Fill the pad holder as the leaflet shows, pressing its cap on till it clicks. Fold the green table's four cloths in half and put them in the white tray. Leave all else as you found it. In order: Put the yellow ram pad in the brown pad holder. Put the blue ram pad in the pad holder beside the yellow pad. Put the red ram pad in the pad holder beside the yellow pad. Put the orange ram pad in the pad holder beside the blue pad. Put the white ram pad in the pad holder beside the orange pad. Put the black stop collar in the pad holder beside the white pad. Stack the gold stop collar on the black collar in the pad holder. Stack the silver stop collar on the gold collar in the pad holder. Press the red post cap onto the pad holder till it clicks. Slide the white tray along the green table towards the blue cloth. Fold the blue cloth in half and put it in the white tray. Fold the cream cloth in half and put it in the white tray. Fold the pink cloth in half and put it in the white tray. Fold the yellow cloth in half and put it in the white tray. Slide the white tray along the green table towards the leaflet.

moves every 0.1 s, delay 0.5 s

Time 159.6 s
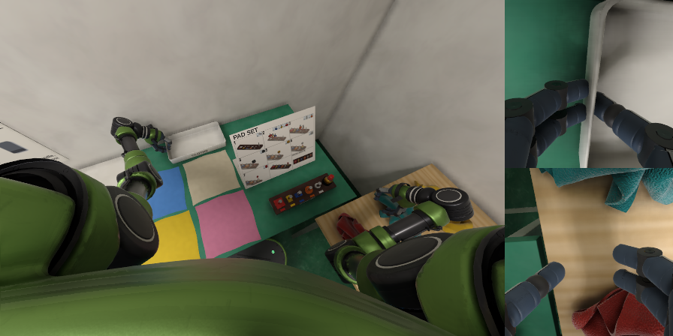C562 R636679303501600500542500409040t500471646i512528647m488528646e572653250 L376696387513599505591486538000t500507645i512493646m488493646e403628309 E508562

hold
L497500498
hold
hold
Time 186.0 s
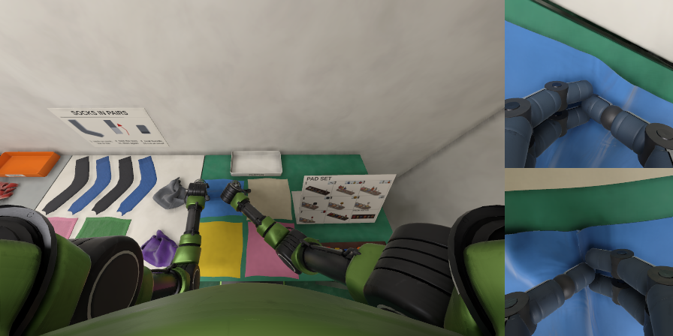C558 R474729344500600499497499400000t500496640i512506643m488506643e532653267 L429729346500600500466500594000t500504643i512493644m488495644e441657246 E500558

Rt500507497i500492497m500494497 Lt500513501m500491501
Rt500505498i500494498m500495498 Lt500510501i500499501m500492501
Rt500503499i500496499m500497499 Lt500512501i500494501m500489501
R501501499t500497502i500501501m500501501 L500502499t500511502m500490502
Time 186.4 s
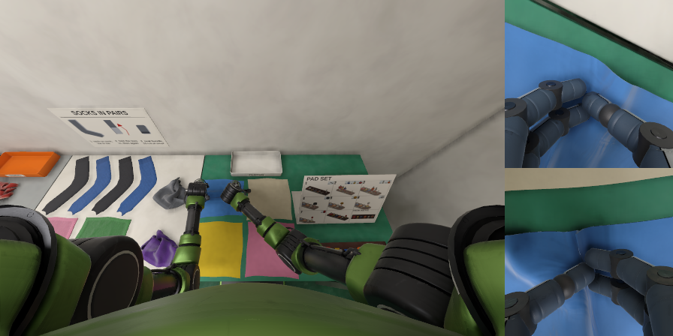C558 R474729344500600499497499400000t500496641i512506644m488505643e532653267 L429729347500600500466500594000t500503645i512489646m488495646e441657246 E500558

Rt500491503i500506502m500506502 L501501499t500505502i500493502m500491502
Rt500490503i500508502m500508502 Lt500499500i500501501m500500501
Rt500491503i500509502m500509502 Lt500491497i500507498m500507498
Rt500492503i500508502m500508502 L501501498t500485494i500512496m500513496
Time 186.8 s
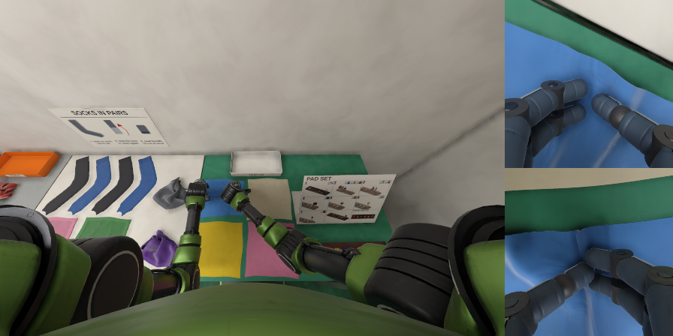C558 R474729344500600499497499400000t500496641i512506644m488506644e532653268 L430729346500600500466500594003t500511644i512491646m488491645e441657246 E500558

Rt500488503i500511502m500511502 Lt500489495i500509496m500510496
R501502499t500487503i500511502m500511502 Lt500501500i500498500m500499500
Rt500487503i500510502m500510502 Lt500511504i500489503m500490503
R501502498t500489502i500508502 Lt500512505i500487503m500489504
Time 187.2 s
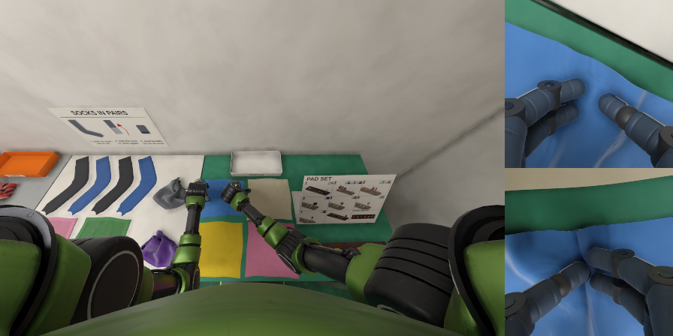C558 R474729344500600499497500400001t500490643i512508645m488508645e532653267 L430729346500600500466500594013t500517645i512488646m488485646e442657245 E500558

R501501498 L500500499i500490503
Rt500497500i500502500m500502500 L500502499i500492502m500494502
Rt500507498i500495498m500495498 L500502499t500504501i500493502m500494502
Rt500515495i500489497m500489497 Lt500504502i500492502m500493502
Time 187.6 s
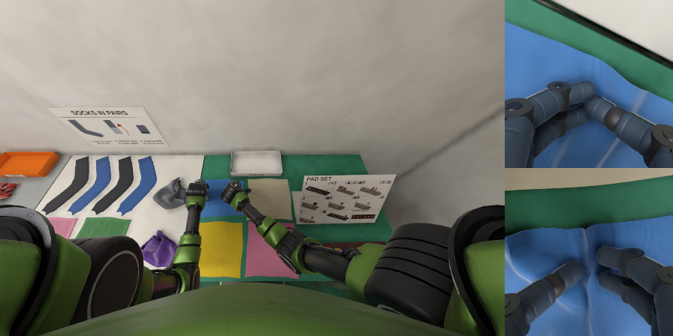C558 R474729344500600500497500400014t500485645i512516646m488516646e532653267 L430729346500600500466500594000t500506640i512496643m488494643e442657245 E500558

Rt500522492i500484495m500484495 L501501498t500505502m500493502
Rt500518492i500486495m500486495 Li500492502m500493502
R500500499t500508497i500493498m500493498 Lt500506502i500493502m500493502
R500501499t500500501i500498500m500498500 Li500494502m500494502
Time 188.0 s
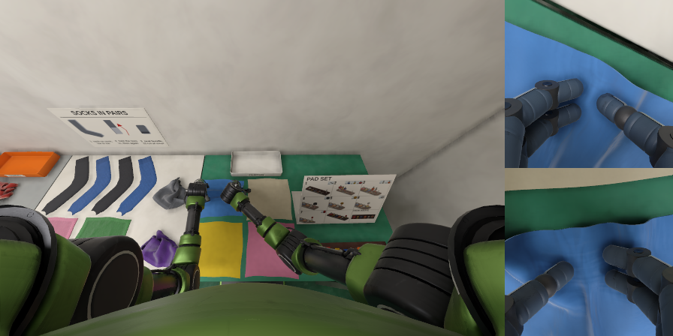C558 R474728344500600500497500400025t500478646i512520647m488521647e532653267 L430729346500600500466500594011t500515644i512487645m488487645e442657245 E500558

R500502500t500497502i500501501m500501501 Lt500506501
R501502500t500496503i500502501m500502501 L500501499i500495502
Rt500495504i500503502m500503502 Lt500506501i500496502
R501502499t500495503i500503502m500503502 Lt500506502i500495502m500494502
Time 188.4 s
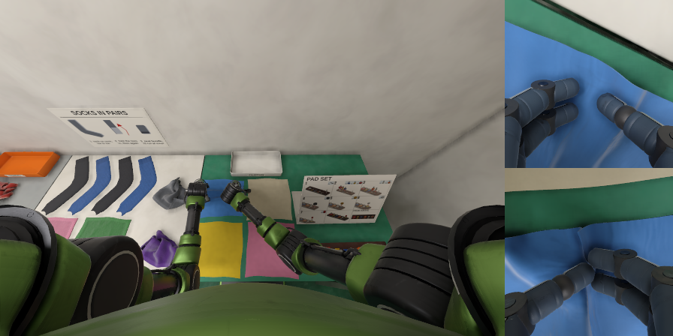C558 R474729344500600499497499400000t500497639i512508643m488508643e532653267 L430729346500600500466500594015t500516645i512483646m488484646e442657245 E500558

Rt500495502i500504502m500504502 Lt500506501i500494501m500493501
R501501499t500491502i500507502m500507502 Li500494501
Rt500487502i500510502m500510502 L501502498t500505500
Rt500487502i500511502m500511502 L501501498
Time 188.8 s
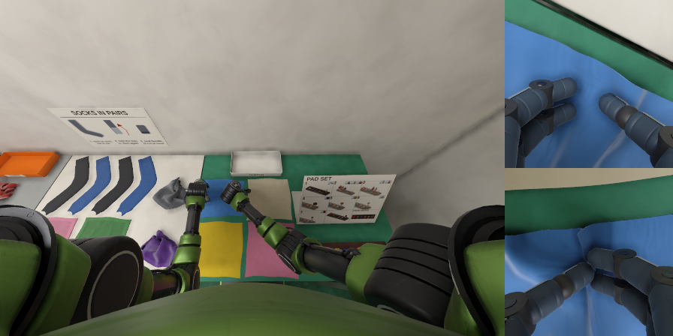C558 R474729344500600499497499400000t500494641i512508644m488508644e532653267 L430728346500600500466500594019t500518645i512481647m488482647e442657245 E500558

Rt500488502i500510502m500510502 Lt500502500i500496500
Rt500490503i500509502m500509502 Lt500501500m500497500
Rt500491503i500508502m500508502 Lt500496499i500503499m500503499
Ri500508502m500508502 Lt500491497i500509498m500508498
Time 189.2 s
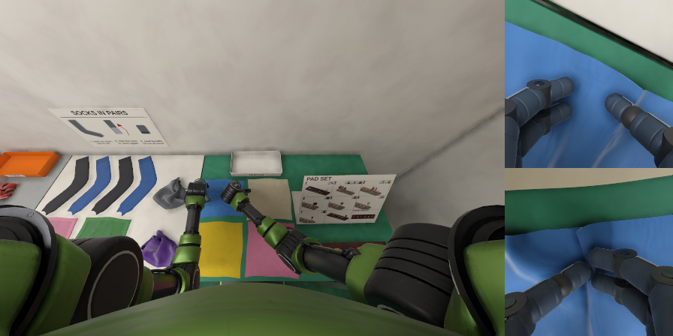C558 R474729344500600500497500400001t500492643i512509644m488509644e532653267 L429728346500600500466500594027t500523646i512479647m488479647e441657245 E500558

Rt500492502 Lt500485495i500513496m500512496
R501502499 L500501499t500485495i500513496m500512496
Lt500505502i500496501m500496501
Rt500497501i500502501m500502501 L500501500
